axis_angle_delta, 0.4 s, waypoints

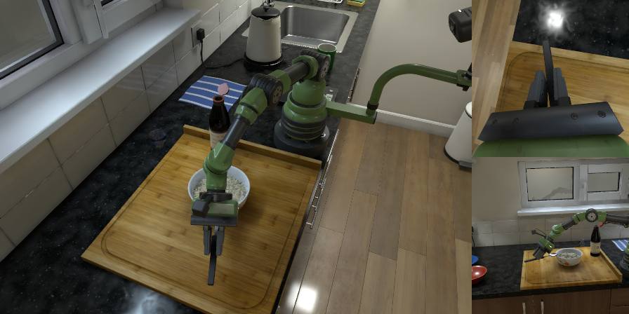R 546 -54 114, 66 23 -71, 34 -94 1, 14. Camera 901 149 756, -67 -29 -68, -39 92 0

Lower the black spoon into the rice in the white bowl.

position: -5.2 0.3 2.3; rotation: 0.05 -0.03 1.00 16.8; gripper: 0.8
